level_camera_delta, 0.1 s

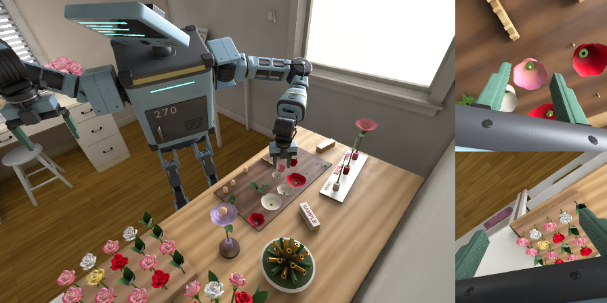R -531 348 533, 0 100 0, 93 0 37, 110. L 181 733 772, 0 100 0, 100 0 -1, 49. Base. Camera 780, -6 63 77, 100 9 0

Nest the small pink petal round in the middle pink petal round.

R500500500 L499503500500500500500 B500500500
